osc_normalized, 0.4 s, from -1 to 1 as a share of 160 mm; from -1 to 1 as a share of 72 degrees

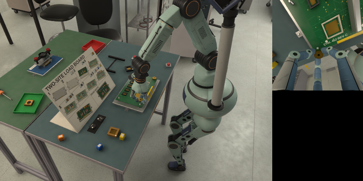R 322 241 74, -1 0 -100, -92 -39 1, 18, tips 0 -15 145, 17 9 146, -15 9 145. Base. Camera 161 1122 987, 15 -71 -68, -98 -21 1

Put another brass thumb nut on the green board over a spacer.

[0.007, 0.008, -0.028, 0.000, 0.000, 0.000, 0.95, 0.000, 0.000, 0.000, 0.000, 0.000, 0.000, 0.000, 0.000, 0.000, 0.000, 0.000, 0.000]
